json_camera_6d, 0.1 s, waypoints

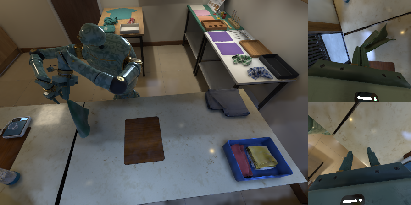R -730 -17 1073, 0 61 79, -41 72 -56, 43. L -487 -32 760, -22 91 36, 35 -27 90, 2. Base. Camera 981, -1 -61 -79
{"right": {"position": [-0.730, -0.017, 1.073], "rotation": [0.910, 0.325, -0.257, -0.414, 0.721, -0.555], "gripper": 0.043}, "left": {"position": [-0.487, -0.032, 0.760], "rotation": [-0.911, -0.321, 0.260, 0.352, -0.272, 0.896], "gripper": 0.002}, "base": [0.000, 0.000, 0.000]}

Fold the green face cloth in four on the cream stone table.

{"right": {"position": [-0.728, -0.018, 1.072], "rotation": [0.910, 0.326, -0.255, -0.414, 0.721, -0.556], "gripper": 0.043}, "left": {"position": [-0.484, -0.032, 0.759], "rotation": [-0.910, -0.323, 0.260, 0.352, -0.270, 0.896], "gripper": 0.000}, "base": [-0.008, 0.015, 0.020]}
